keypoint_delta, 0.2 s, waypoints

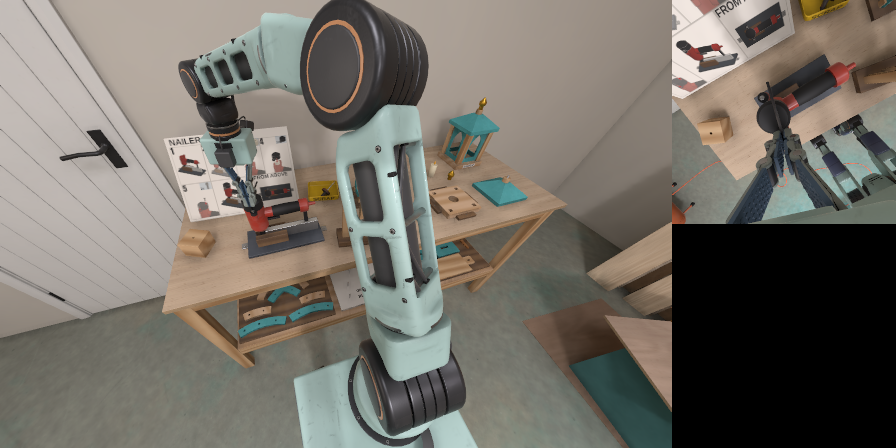R -237 394 472, -1 100 0, 100 1 2, 3. Base. Camera 619, 0 72 69, 100 0 0

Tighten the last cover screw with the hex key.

R501501500507500507493500489 B500500500
